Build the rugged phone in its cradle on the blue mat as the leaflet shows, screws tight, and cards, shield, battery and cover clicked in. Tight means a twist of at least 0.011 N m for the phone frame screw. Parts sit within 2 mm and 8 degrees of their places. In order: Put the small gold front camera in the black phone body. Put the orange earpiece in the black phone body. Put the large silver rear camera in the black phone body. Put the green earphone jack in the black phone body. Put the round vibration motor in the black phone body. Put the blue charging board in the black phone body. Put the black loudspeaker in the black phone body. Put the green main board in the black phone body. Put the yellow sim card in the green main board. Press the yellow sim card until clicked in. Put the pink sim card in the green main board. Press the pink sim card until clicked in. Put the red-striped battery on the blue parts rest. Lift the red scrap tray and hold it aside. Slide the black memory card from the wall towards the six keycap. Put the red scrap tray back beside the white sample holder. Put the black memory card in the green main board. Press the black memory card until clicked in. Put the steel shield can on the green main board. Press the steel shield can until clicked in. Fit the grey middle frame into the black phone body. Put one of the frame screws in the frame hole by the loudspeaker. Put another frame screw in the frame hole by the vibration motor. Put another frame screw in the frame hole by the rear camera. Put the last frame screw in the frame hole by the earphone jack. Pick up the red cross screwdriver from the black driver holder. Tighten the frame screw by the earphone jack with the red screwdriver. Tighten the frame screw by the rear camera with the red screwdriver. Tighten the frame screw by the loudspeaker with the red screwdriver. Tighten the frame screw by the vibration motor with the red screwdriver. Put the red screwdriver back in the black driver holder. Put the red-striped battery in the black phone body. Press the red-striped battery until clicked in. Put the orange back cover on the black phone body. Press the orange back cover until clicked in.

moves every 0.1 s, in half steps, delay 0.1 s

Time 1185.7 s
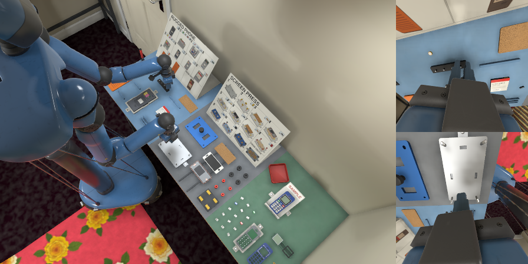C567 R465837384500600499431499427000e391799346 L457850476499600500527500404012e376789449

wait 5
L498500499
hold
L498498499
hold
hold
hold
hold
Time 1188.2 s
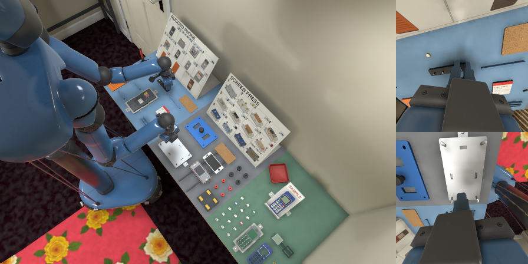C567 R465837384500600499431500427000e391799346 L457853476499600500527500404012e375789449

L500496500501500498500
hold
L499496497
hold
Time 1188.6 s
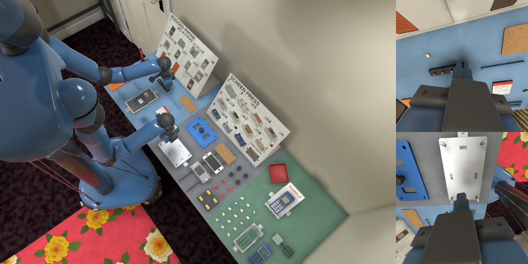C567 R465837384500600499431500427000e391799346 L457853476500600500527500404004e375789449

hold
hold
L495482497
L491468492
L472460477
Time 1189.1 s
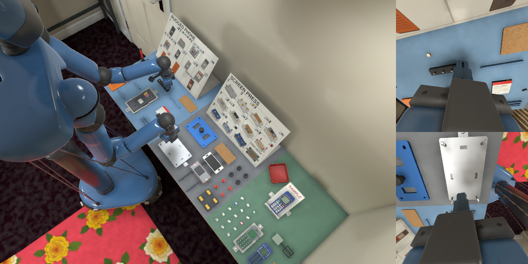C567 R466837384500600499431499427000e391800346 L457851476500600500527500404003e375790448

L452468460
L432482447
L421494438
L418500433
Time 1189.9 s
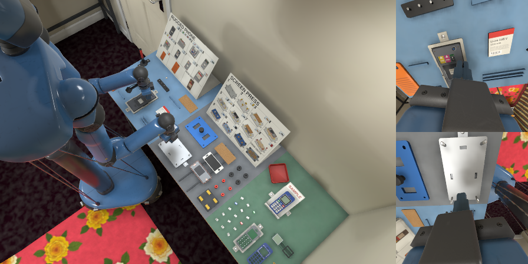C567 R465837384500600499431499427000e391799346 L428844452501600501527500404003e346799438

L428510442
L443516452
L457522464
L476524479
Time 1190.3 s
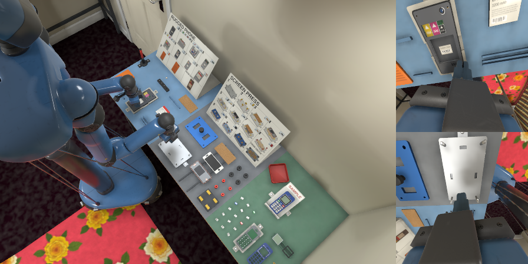C567 R465837384500600499431500427000e391799346 L414847441501600500527500404003e330800436

L492520490
L498512496
hold
hold
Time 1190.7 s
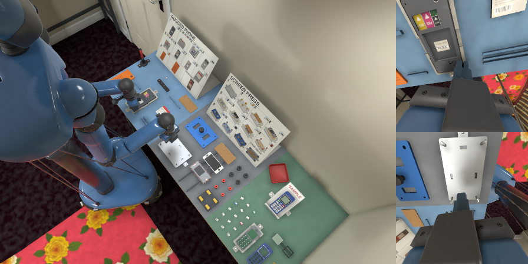C567 R466837384500600499431499427000e391799346 L412850439500600500527500404003e327800436

hold
hold
L498502496
hold
L497502493
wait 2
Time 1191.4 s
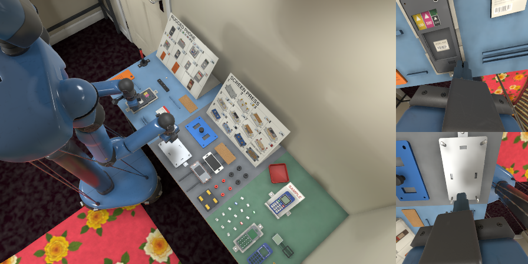C567 R465837384500600499431499427000e391799346 L412850439500600500527500404003e327800436

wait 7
L497508498
L495514497
L495512497
L498508496
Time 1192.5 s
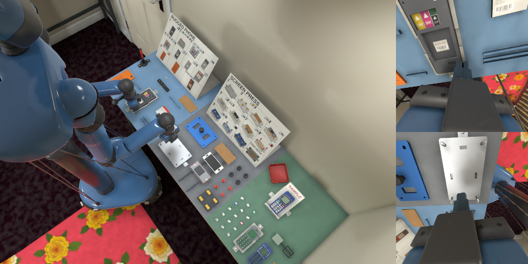C567 R465837384500600499431500427000e391799346 L412851439500600500527500404003e327800436

L498508496
L498508496
hold
L498506496
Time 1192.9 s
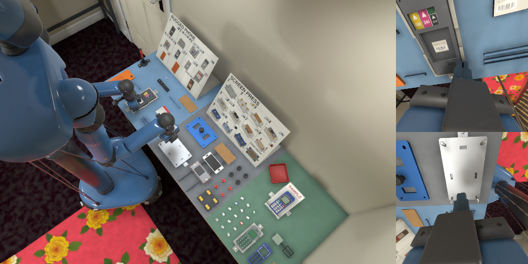C567 R465837384500600499431500427000e391799346 L412852439500600500527500404003e327800436

hold
hold
hold
L497500498500500500510
L497500498500500500507
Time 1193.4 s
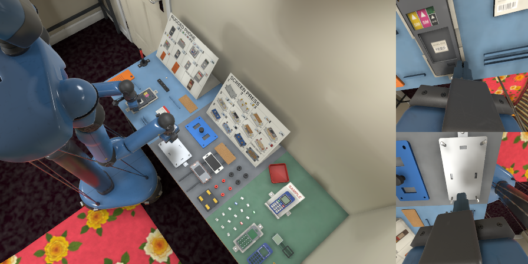C567 R465837384500600499431499427000e391799346 L412853439500600500527500404003e327800436

L498502496
hold
hold
hold
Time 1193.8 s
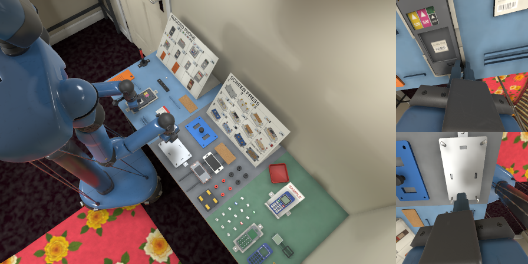C567 R465837384500600499431500427000e391799346 L411853439500600500527500404010e326800436

L498498496
L498488496
L498488496
L497496498
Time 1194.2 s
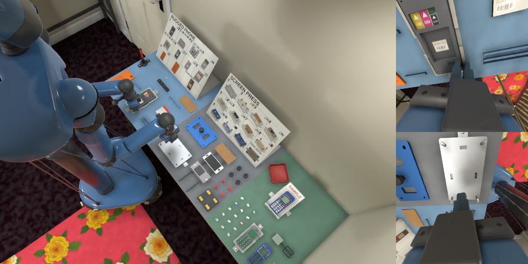C567 R465837384500600499431500427000e391799346 L412851439500600500527500404010e327800436

hold
L498502496
hold
L501494498
L505482503
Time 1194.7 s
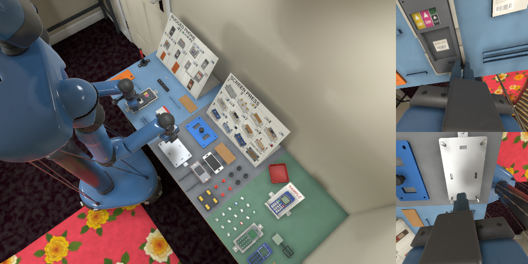C567 R465837384500600499431500427000e391799346 L411851439500600500527500404010e327800436

L516480516500500500503
L534486532
L551492549
L564496560
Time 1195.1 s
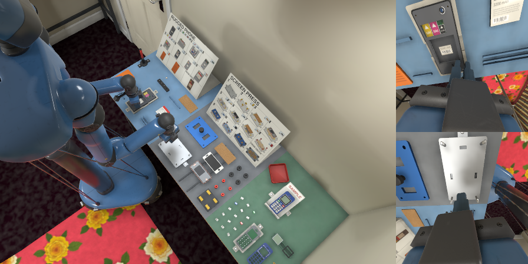C567 R465837384500600499431500427000e391799346 L416847443500600500527500404013e332800436

L569500566
L571502570
L570500568
L570500568
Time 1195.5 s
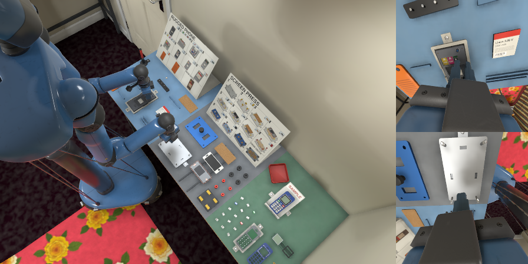C567 R466837384500600499431500427000e391799346 L431846459500600499527499404013e349799439

L568502565
L564504560
L553508550
L539512538
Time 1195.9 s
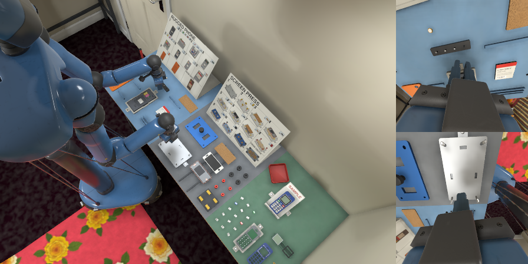C567 R465837384500600499431500427000e391799346 L447847474500600499527500404013e366794446

L525516524
L508516510
L497514501
hold
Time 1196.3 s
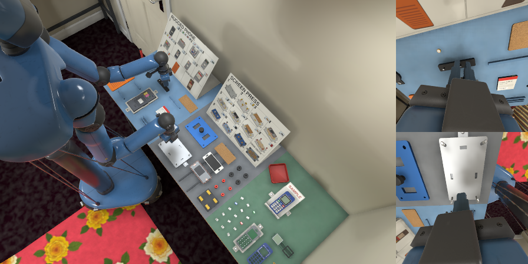C567 R466837384500600499431499427000e391799346 L453850480500600500527500404013e372790450

L498502496
hold
hold
hold
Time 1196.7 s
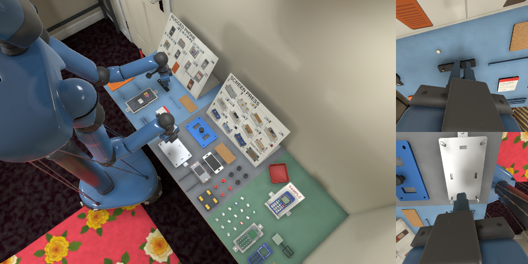C567 R465837384500600499431500427000e391799346 L453851480500600500527500404013e372791450

hold
L498500499
hold
hold
L497500498
hold
hold
L497500498
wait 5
L497506498
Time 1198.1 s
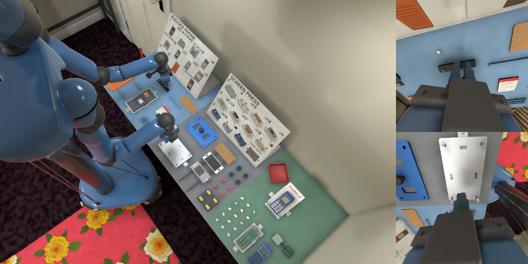C567 R465837384500600499431500427000e391799346 L453850481500600500527500404013e372790450

L497510498502500501500
L497512498
L498510499
hold
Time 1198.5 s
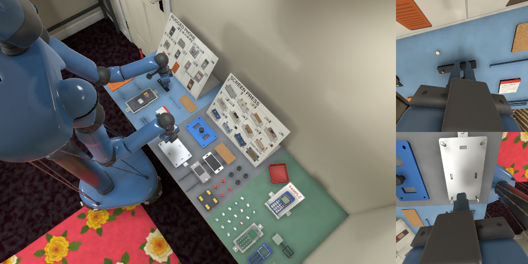C567 R465837384500600499431500427000e391799346 L453853480499600500527501404013e373790450

hold
L497500498500500500487
hold
hold
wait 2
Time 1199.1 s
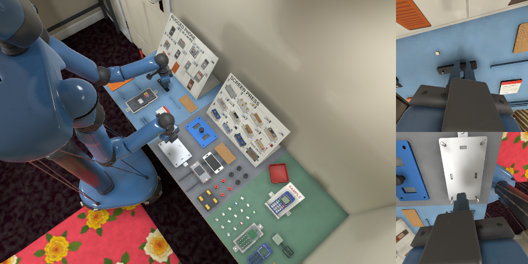C567 R465837384500600499431500427000e391799346 L453853481499600500527500404013e373790450

hold
hold
hold
L497482498
L490466493
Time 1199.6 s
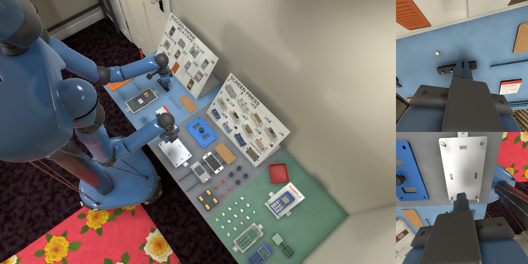C567 R465837384500600499431500427000e391799346 L453853481499600500527500404004e373790450

L469458482
L445470468
L424482459
L412494451
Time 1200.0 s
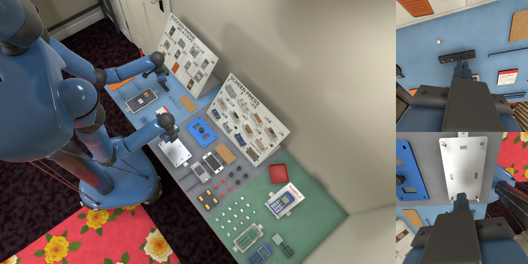C567 R466837384500600499431499427000e391799346 L447846477500600501527501404003e366793447

L406502447
L406504446
L406504447
L404504445
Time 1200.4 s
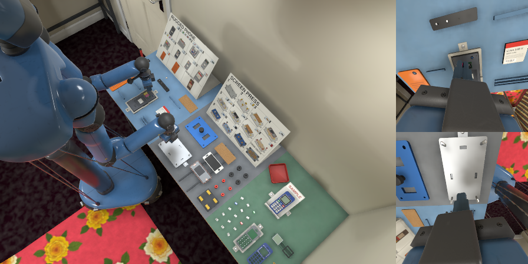C567 R465837384500600499431499427000e391799346 L427844466500600501527501404003e347799440

L409508449
L419510453
L434516463
L453522473
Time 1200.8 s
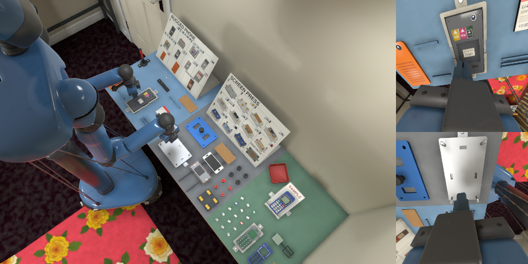C567 R465837384500600499431500427000e391799346 L408845455500600501527501404003e326800434

L473524482
L489522491
hold
hold
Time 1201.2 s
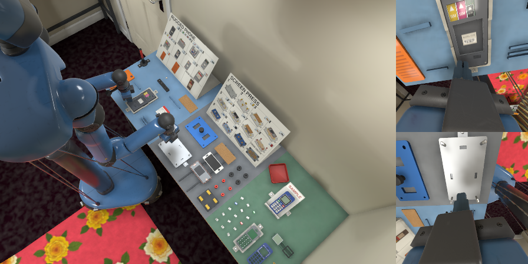C567 R465837384500600499431500427000e391799346 L402849452499600500527501404003e319799433

hold
hold
hold
L498504496
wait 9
L496508495
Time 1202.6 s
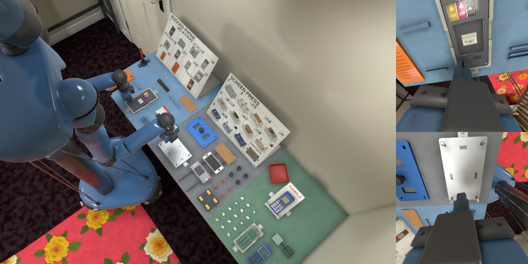C567 R465837384500600499431500427000e391799346 L402850452499600500527500404003e319799433

L494512494
L493512496
L497510498499500497500
L499510497
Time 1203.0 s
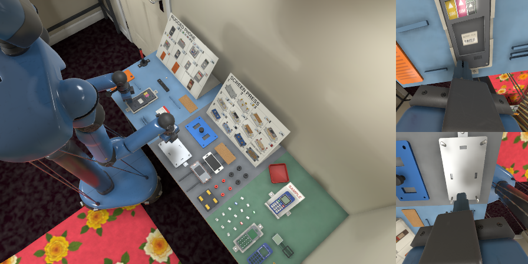C567 R465837384500600499431500427000e391799346 L401852452500600500527500404003e318799433

L498508496500500500500
L498506496
hold
hold
L498504496500500500510
L498504496500500500507
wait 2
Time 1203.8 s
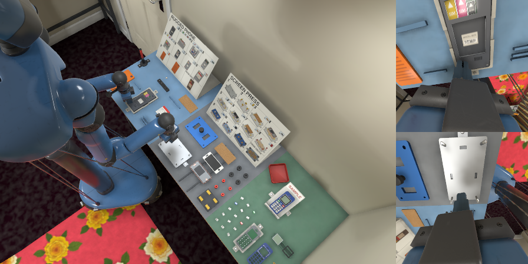C567 R465837384500600499431500427000e391799346 L401853452500600500527500404003e318798433

hold
hold
L498498496
L498490496
